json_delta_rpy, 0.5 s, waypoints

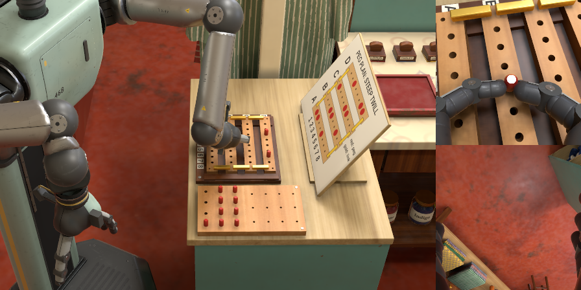R 421 -383 281, 0 0 -100, 0 100 0, 126, tips 0 -75 145, 23 74 147, 0 74 147, -23 74 147. L 416 315 25, -17 72 -67, 98 22 -1, 6, tips 0 14 129, 23 -94 135, 0 -9 131, -23 -96 135. Base. Camera 1007 -999 1300, -32 67 -67, 90 44 1

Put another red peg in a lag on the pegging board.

{"right": {"position": {"x": 0.1, "y": 0.3, "z": 0.1}, "rotation": {"roll": -0.1, "pitch": 0.0, "yaw": 0.0}, "thumb": {"thumb_x": 0.0, "thumb_y": 0.1, "thumb_z": 0.0}, "index": {"index_x": 0.0, "index_y": -0.1, "index_z": 0.0}, "middle": {"middle_x": 0.0, "middle_y": -0.1, "middle_z": 0.0}, "ring": {"ring_x": 0.0, "ring_y": -0.1, "ring_z": 0.0}}, "left": {"position": {"x": -0.2, "y": 0.5, "z": -0.3}, "grip": 0.08, "thumb": {"thumb_x": 0.0, "thumb_y": 2.3, "thumb_z": 0.1}, "index": {"index_x": 0.0, "index_y": -0.1, "index_z": -0.1}, "middle": {"middle_x": 0.0, "middle_y": -2.2, "middle_z": 0.0}, "ring": {"ring_x": 0.0, "ring_y": -0.4, "ring_z": 0.4}}}
